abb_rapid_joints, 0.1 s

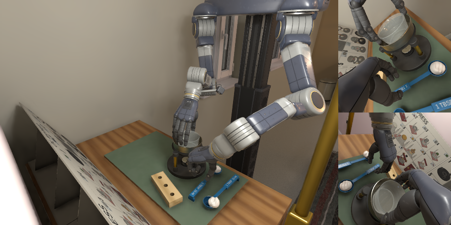R joints -56 21 27 93 -14 -74 4, 474 48 972, 2 -1 -100, 92 39 1, 86, tips 16 -3 125, 21 98 125, 4 98 125, -12 94 122, -27 94 108. L joints 34 45 -56 54 73 -76 -82, 538 166 896, 0 -1 -100, -11 99 -1, 29, tips 15 -25 125, 23 -69 125, 6 -69 125, -10 -40 66, -22 -39 59. Torso joints 717. Base. Camera 971 484 1364, -62 -67 -41, -73 68 -2
T_ROB_R: MoveAbsJ [-55.9,21.1,26.7,92.6,-13.7,-73.5,3.7], vmax, fine, tool0;
T_ROB_R: g_MoveTo 85.9;
T_ROB_R: Set_thumb [16.1,-2.7,125.0];
T_ROB_R: Set_index [20.8,98.4,125.4];
T_ROB_R: Set_middle [4.5,98.2,125.5];
T_ROB_R: Set_ring [-12.4,93.5,121.8];
T_ROB_R: Set_little [-27.3,93.5,107.6];
T_ROB_L: MoveAbsJ [33.6,45.1,-55.9,53.7,73.1,-76.3,-81.7], vmax, fine, tool0;
T_ROB_L: g_MoveTo 29.3;
T_ROB_L: Set_thumb [14.7,-24.7,124.7];
T_ROB_L: Set_index [23.2,-68.7,125.2];
T_ROB_L: Set_middle [5.9,-69.4,125.2];
T_ROB_L: Set_ring [-10.1,-40.1,65.9];
T_ROB_L: Set_little [-21.8,-39.1,59.2];
Set_torso [716.5];
Set_base [0.0,0.0,0.0];

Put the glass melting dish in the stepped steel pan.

T_ROB_R: g_MoveTo 91.8;
T_ROB_R: Set_thumb [16.1,-6.3,125.0];
T_ROB_R: Set_index [20.8,100.4,125.9];
T_ROB_R: Set_middle [4.5,102.2,125.5];
T_ROB_R: Set_ring [-12.4,99.5,121.8];
T_ROB_R: Set_little [-27.3,99.3,105.0];
T_ROB_L: Set_thumb [14.9,-25.1,124.7];
T_ROB_L: Set_index [23.2,-68.3,125.2];
T_ROB_L: Set_middle [5.9,-69.0,125.2];
T_ROB_L: Set_ring [-10.2,-40.4,65.7];
T_ROB_L: Set_little [-21.5,-39.2,59.3];
Set_base [0.1,0.0,0.0];
